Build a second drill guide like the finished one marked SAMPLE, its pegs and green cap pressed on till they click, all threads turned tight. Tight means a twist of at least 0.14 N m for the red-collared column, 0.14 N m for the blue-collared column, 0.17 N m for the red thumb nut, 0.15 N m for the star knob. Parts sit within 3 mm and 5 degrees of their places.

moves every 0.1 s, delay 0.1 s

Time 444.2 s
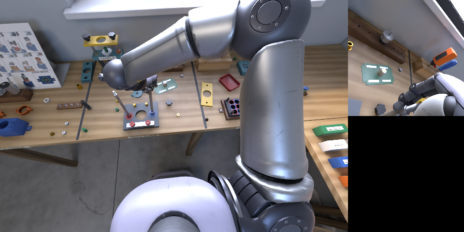C563 R474605333500600500548500588002t508532603i519543604m507550605r492536547e529527299 E494563

Rt508515495
hold
R498499498
R496500497t509515495i500498499
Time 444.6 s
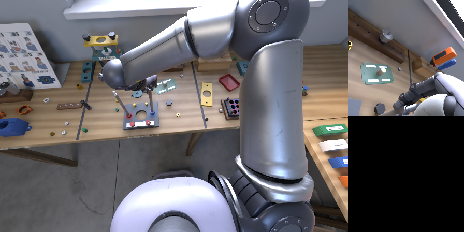C563 R474605333501600500548500587003t509531604i519545604m507550605r492536547e529527299 E494563

R494500495
R494501494
R494500495t500519493i499494498m498494498
R494500498500502501500
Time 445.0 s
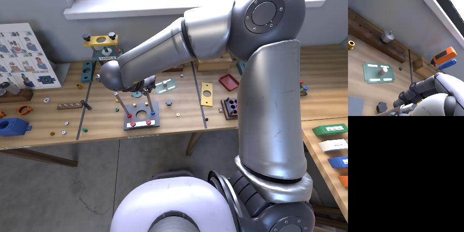C563 R473605331501600500549500587004t516529605i520547605m506545603r492536547e527527300 E494563

R495501499500513501500i498492497
R496501499500528501500
R497501499500545501500
R497501499500559500500
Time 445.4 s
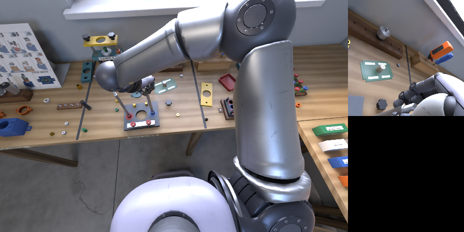C563 R471605331500600500558500581004t513531604i520547605m505547604r492536547e524528299 E494563

R498501499500567500500t503516494m500493497
R498501499500572500500
R499501499500573500500
R499501498500573500500
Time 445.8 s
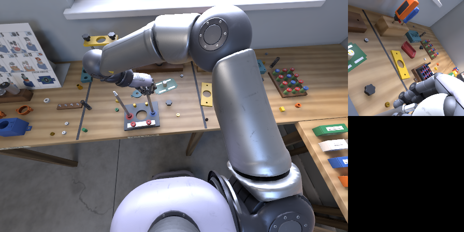C563 R472605331500600500596500527003t511532604i520547605m505548604r492536547e514534300 E494563

R499501498500573500500
R499501498500573500500
R499500497499574500500t505515494m500492496
R499500497499574500500e523517515
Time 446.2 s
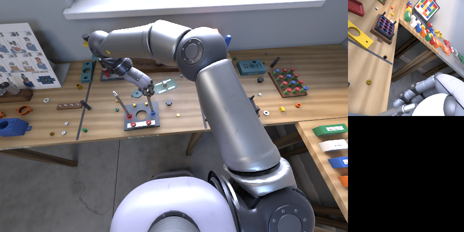C563 R472606331500600501587501450003t512532604i520547605m505547604r492536547e510543303 E494563

R499500497499574500500e537515518
R499500497499574500500e552515519
R498500497499574500500e563519519
R498500497499574500500e572519514
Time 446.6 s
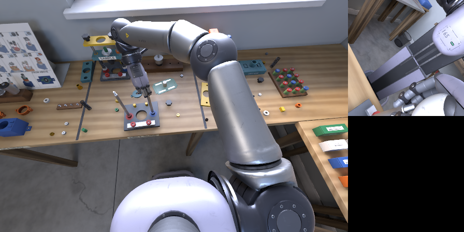C563 R472606331500600501524501403003t514531604i520547605m505546604r492536547e520548308 E494563

R498500497499574501500
R498499497499574501500e570500498
R497499496499574501500
R497499496499573501500
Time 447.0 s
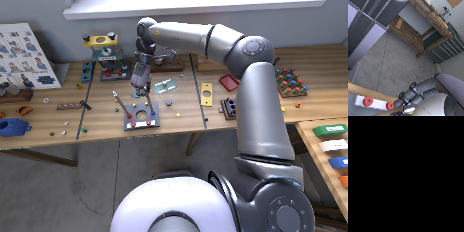C563 R471606331501600501447502415003t514530605i520547605m505545603r492536547e541551311 E494563

R497499496499565502500
R497499496499554502500
R497499496499536502500
hold
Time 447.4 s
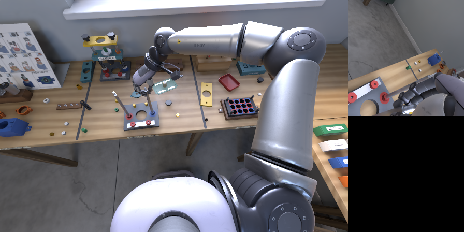C563 R471606331501600501404501472003t514530605i520546605m505545603r492536547e555543306 E494563

hold
hold
R497499496500501500500
hold
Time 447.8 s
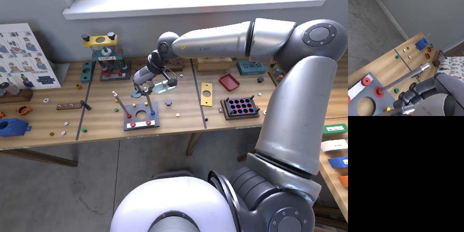C563 R471606330500600500401500488003t513530605i520546605m505545604r492536547e557540304 E494563

hold
R497500496t503513496i498494498m500496498
Rt501504499i499498499m500499499
Rt500499500i500501500m500501500
Rt500498500i500502500m500502500
Rt501498499i501504500m500504500
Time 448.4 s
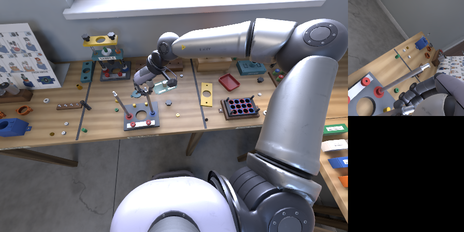C563 R471606330500600500401500489005t513528605i519546604m505546604r492536547e557540304 E494563

Rt501497499i501505500m500505500
Rt500495499i500508500m500508501r500499504
Rt500495500i500507501m500507502r500498505
Rt499497500m501505501r500498507
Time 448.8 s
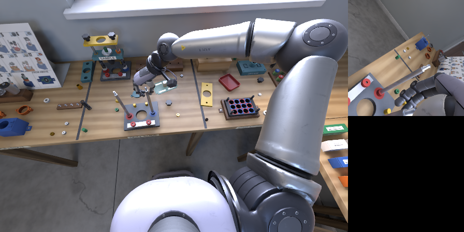C563 R471606330500600500401500488015t513524604i520552604m505551604r492536547e557540304 E494563

Rm501503501
R499499500500498500500i500501500r500500503
R500499500500486500500r500500502
R500500501500470500500
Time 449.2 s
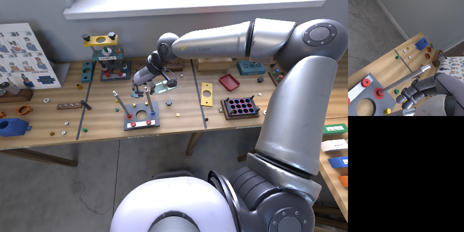C563 R471606330500600500401500488023t513521604i520556605m505557605r492534554e557540304 E494563

R501500501500451500500
R500500501500437500500
R500500500500428500500t500501500
R499499499500423500500
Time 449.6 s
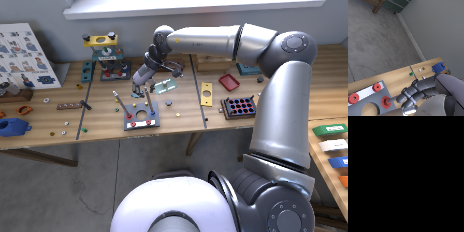C563 R472606331501600500415501448023t513521604i520557605m506557605r492534555e552548309 E494563

R499499498499421500500
R499499498499421500500
R499499498499421500500
R499498498500421499500e442498490
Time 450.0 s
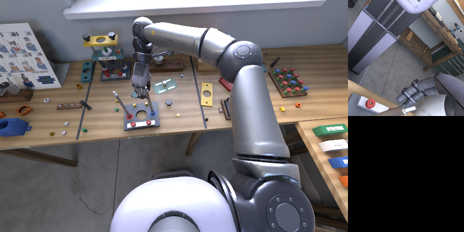C563 R472606331500600501483501402022t513522604i520557605m506557605r492534555e532555312 E494563

R499498498500421499500e452484484
R499498498501421499500e461470481
R500498499500421499500e473464480
R501498499500421498500e485461481
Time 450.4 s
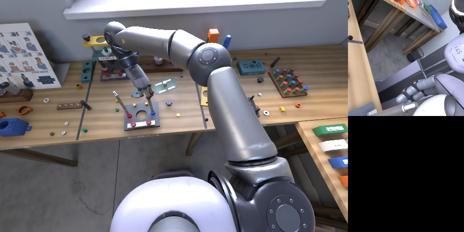C563 R471606331499600501564501423022t513522604i520557605m506557605r492534555e516552308 E494563

R502499499500421498500
R502499499500421498500
R501499499500421499500
R500499499500421499500
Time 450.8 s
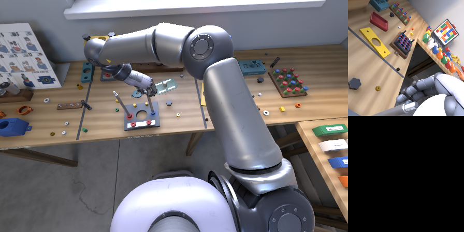C563 R472606331500600501600500498022t513522604i520557605m506557605r492534555e514541304 E494563

R499499499500422500500
R500499499500422499500
R499499498500421500500
R500499498500421499500
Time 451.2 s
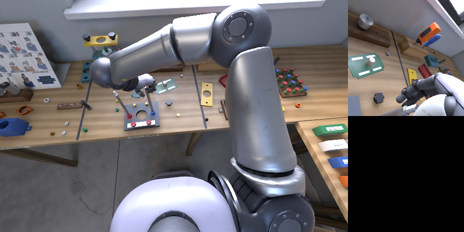C563 R472606331500600500566500575022t513522604i520557605m506557605r492534555e525533303 E494563

R500499497500421500500
R500499498500422500500
R500499498500424500500
R500499498501428500500e551514496
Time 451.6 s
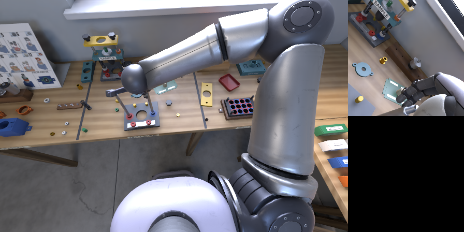C563 R472606331500600499486501599022t513522604i520557605m506557605r492534555e545532303 E494563

R499499499501435501500
R498499500502442501500
R498498501502458502500
hold
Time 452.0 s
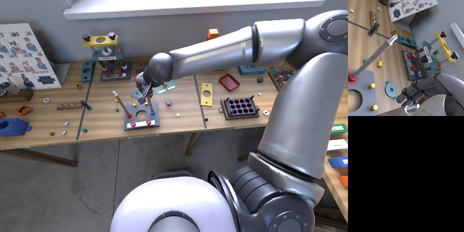C563 R472606330501600499423501564022t513522604i520557605m506557605r492534555e559536302 E494563

R499499500501489501500
hold
hold
hold
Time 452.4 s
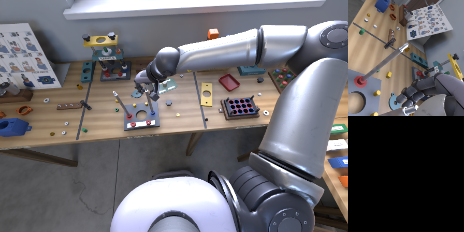C563 R471606331499600500411499546022t513522604i520557605m506557605r492534555e561539302 E494563

Rt500501500i500499500m500498500
Rt500504500i500495500m500495500
Rm500495500
Rt500504500i500495500m500494500
Rt500504500i500495500m500494500
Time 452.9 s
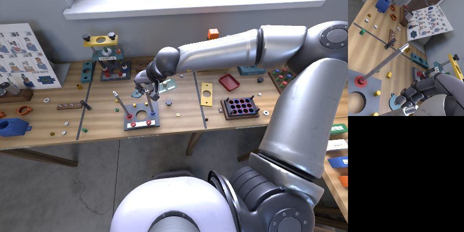C563 R471606331499600500411499545016t513524604i520553605m506553606r492534555e562540302 E494563

Ri500495500
Rt500504500i500496500
Rt500501500i500499500m500498499
Rt500506498i499498499m499496498r500500499
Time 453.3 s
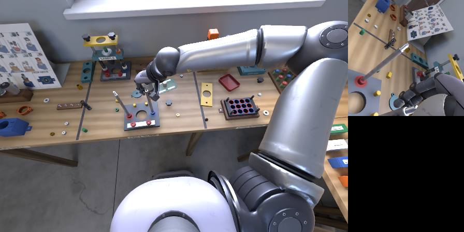C563 R471606331499600500411499545008t513527604i520548605m506548606r492534555e562540302 E494563

Rt501510496i499496498m499494497r500500497
Rt501511496m499493497
R499499500500510500500t501511497i499496499m500493497
R500499501500524499500r500500498
R500499500499542499500i499496499r500500498e480480496
R499499500500556499500t500510497r500500498
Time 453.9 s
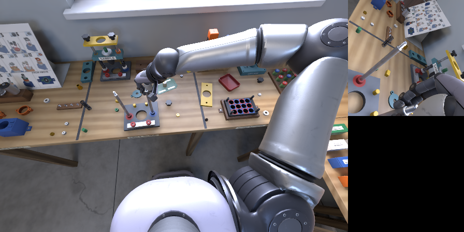C563 R471606331500600500415500553004t513529604i519546605m505547605r492534552e560537302 E494563

R499500500500567500500r500500498
R499499501501573501500t501511496m499492496r500500498
R500499500502577501500t501513495i499495498m499491496r500500498e438488501
R500499500502579500500t501514494i499494497r500501498
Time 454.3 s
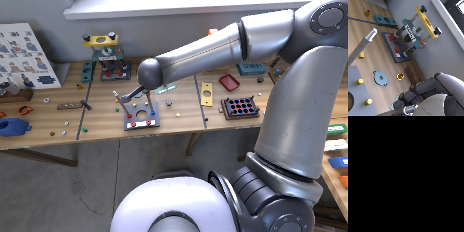C563 R472606331501600498465502594004t513530604i519546605m505548605r492534550e548531301 E494563

R500499500502579500500t501513495i499495498
R500499500501579499500t501515495i499495498
R500499499501579499500r500501499
R500499498501579499500
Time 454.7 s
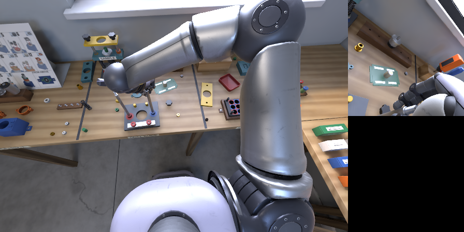C563 R472606331500600499549501587004t512529604i519545604m505547605r492535548e529530302 E494563

R500499498501578499500t502515494
R500500498501578500500
R500500498500578500500
R500499498500578500500
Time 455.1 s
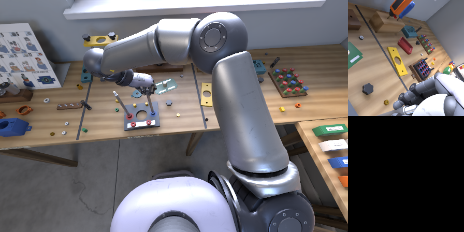C563 R472606331500600500598500519003t512530604i519545604m505547606r492535547e515538302 E494563

R499499498500578500500
R499499499500578500500
R499499498500578500500
R499499499500579500500t501511496i499495498r500501500
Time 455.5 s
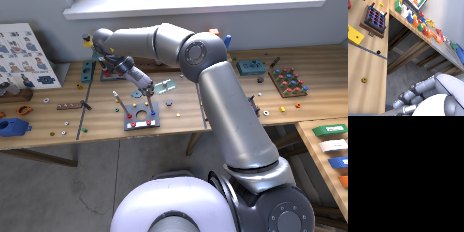C563 R472606331500600500579501438003t512531603i520546605m505548606r492535547e512546305 E494563

R499500498500579499500t501512496e548510516
R499500498499579499500t501508497i499496498m500493496e564516517
R499499499499579500500e575520515
R499499500499579500500t501511496m500493496e578515507
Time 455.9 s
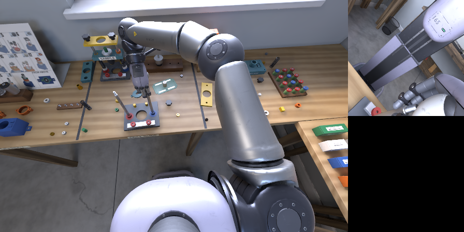C563 R472606331500600501505501400003t512530604i520545604m505547605r492536547e525550310 E494563

R498499500500579500500t502513496i499496499m500492497
R498499500500579501500t502514495i498495498m500491496
R498499499500574501500i498494498
R498499499500565502500m499490495
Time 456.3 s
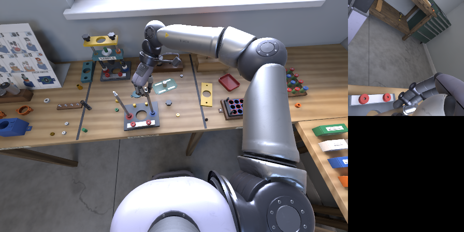C563 R472606331501600501435501424004t513530604i520546604m505548605r492536547e548551311 E494563

R498499499500548501500
R499499500499529501500
Rt501512496i499495498m499491496
Rt501509497i499496498m499493496
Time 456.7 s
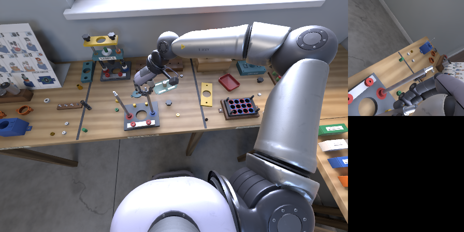C563 R472606331501600500401501485004t513530604i519546605m505547605r492536547e557542305 E494563

hold
R499499500501500500500t501511496i499495498m500492496
Rt502513495i499494498
Rt502515495m500491496
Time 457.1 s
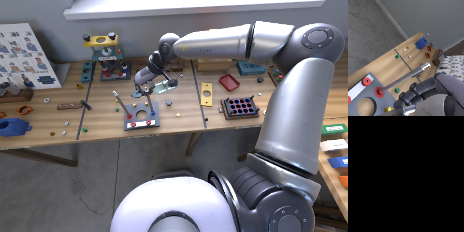C563 R472606331500600499401500489004t512530604i519546604m505547605r492536547e558542305 E494563

Rt501510497i499496498m500493497
Rt500505498i499498499m500497498
Rt499500500i499500500m500500499
Rt500499500i500501500m500501500
Rt500497500i500503500m500503500
Rt500497500i500504500m500504500
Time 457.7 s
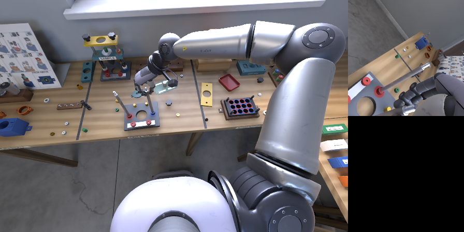C563 R472606331500600500401500489007t513528604i519547605m506548605r492536547e558542305 E494563

Rt500493500i500508500m500509500r500499502
Rt500495500i500508500r500498505
Rm500505500r500498506
Rr500499505
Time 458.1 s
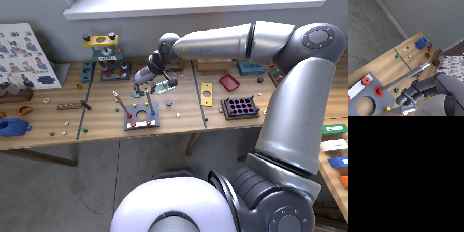C563 R472606331500600500401500489021t512522604i520556605m506557605r492535550e558542305 E494563

Rr500499504
R499500499500492500500
R499500499500479500500
R499500500500461499500
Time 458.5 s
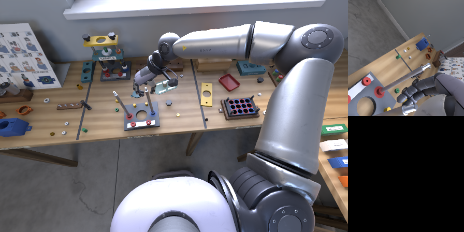C563 R472606331500600500401500485023t513522604i520557605m506557605r492533555e558542305 E494563

R499500500500443499500
R499499500500431500500
R499499499499424501500
R499499498499422501500
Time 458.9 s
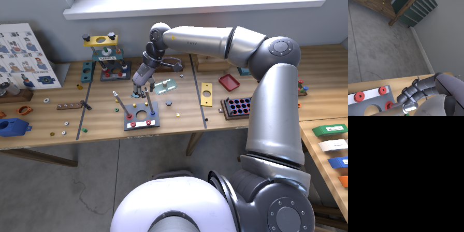C563 R472606331501600501427501432023t513522604i520557605m506557605r492533555e550551310 E494563

R499499498499421500500
R499499498499421500500
R499499498499421499500
R499498498500421499500e447489486
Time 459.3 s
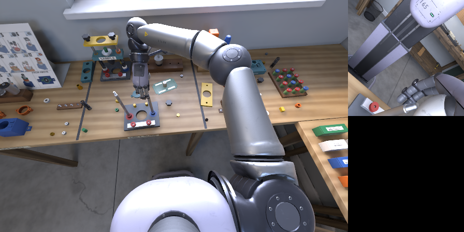C563 R472607331499600501504501400023t513522604i520557605m506557605r492533555e530557312 E494563

R500498498500421499500e455476483
R500498498501421499500e466465481
R501498499500421498500e479462481
R501499499500422499500
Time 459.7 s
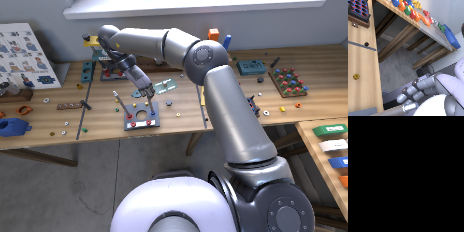C563 R472606331499600501579501439023t513522604i520557605m506557605r492533555e515551308 E494563

R501499500500422499500
R501499500500421499500
R500499499500421499500
R500499499500421499500
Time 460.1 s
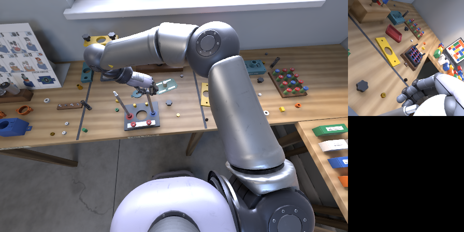C563 R472606331499600500598500520023t513522604i520557605m506557605r492533555e515541304 E494563

R500499498500421499500
R500499498500421500500
R500499498500421500500
R500499498500421500500
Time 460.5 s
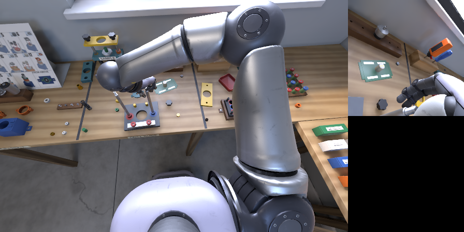C563 R472606332500600500549500587023t513522604i520557605m506557605r492533555e528533303 E494563

R499499497500421499500
R499499497500423499500
R499499498501426500500
R500499499501431501500
